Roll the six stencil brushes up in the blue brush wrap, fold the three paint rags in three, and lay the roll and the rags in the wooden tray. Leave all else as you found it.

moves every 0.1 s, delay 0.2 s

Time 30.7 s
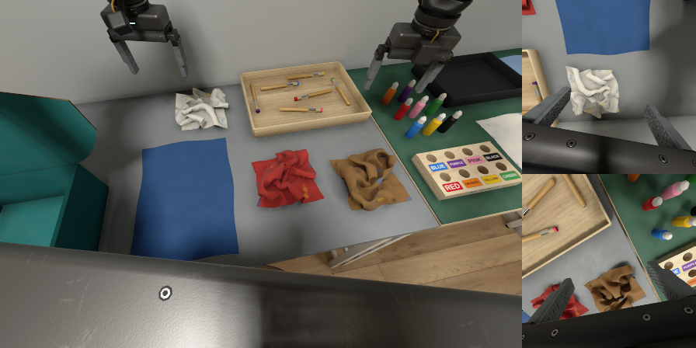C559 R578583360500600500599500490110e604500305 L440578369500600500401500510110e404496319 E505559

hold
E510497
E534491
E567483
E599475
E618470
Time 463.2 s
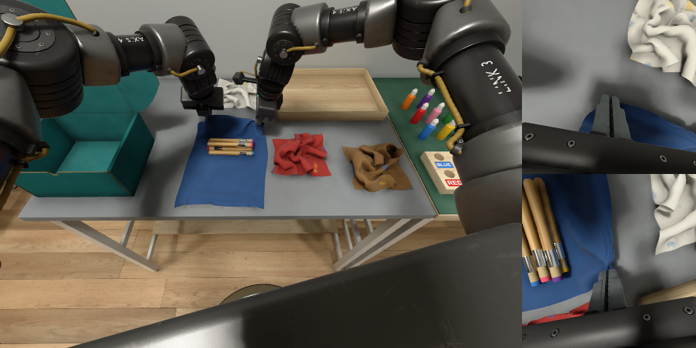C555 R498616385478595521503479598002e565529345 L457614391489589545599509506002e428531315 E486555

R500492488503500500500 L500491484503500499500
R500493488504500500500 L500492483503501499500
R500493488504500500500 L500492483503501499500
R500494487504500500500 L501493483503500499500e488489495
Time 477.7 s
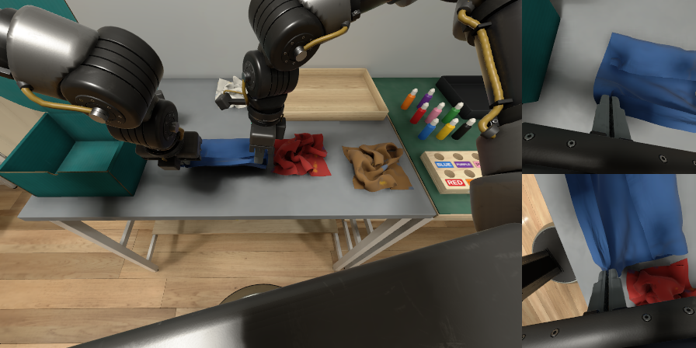C555 R498600336489599496505505600002e563507339 L454601336492592539600507503002e409504302 E486555

R501487523499500503500 L501490522499499502500
R501490524499500503500e508497498 L501492524499499502500e509497501
R501493525499500503500 L501495524499499502500e512499503
R501494526499500503500 L501496525499499502500
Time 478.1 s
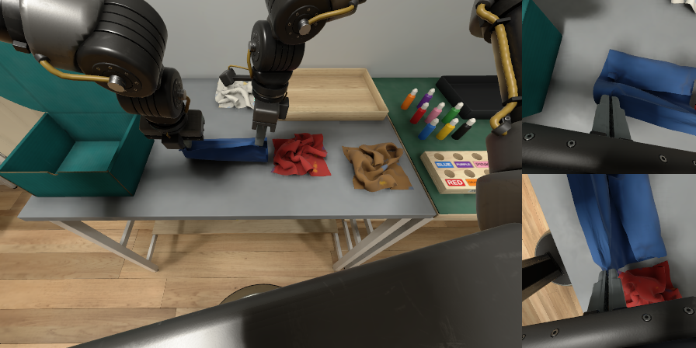C555 R498595345485599494506507600002e567506338 L454596345489592537599510504002e411503303 E486555

R502495526499500503500 L501497524499500502500
R502498526499500503500 L501499524499500502500
R501501527499501503500 L501502524499499502500
R501504526499501503500 L501505523499499502500
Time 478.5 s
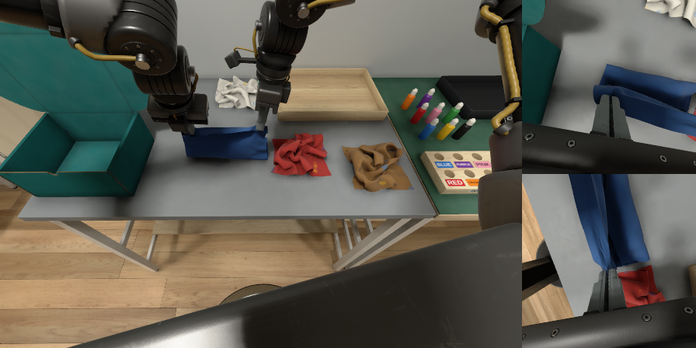C555 R499593355481598493505508600002e569507338 L455595355487593535599513504002e416504304 E486555

R501505526 L501507523499499502500
R501506525499500502500 L501508523499499502500
R500509524499500502500 L501510521
R501512523499500502500 L500512519499500501500
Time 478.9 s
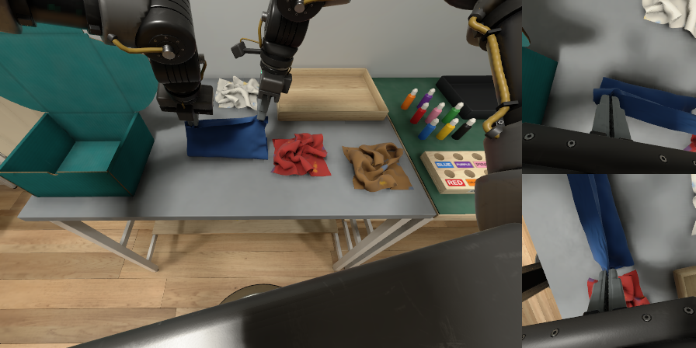C555 R500595366477597491506510599002e568511340 L455598364483593533599516506002e422508308 E486555

R501515523499500501500 L500514518498500501500
R501516521499500501500 L500516517
R500517520 L501516516499500500500
R500519518499500500500 L500517514499500500500
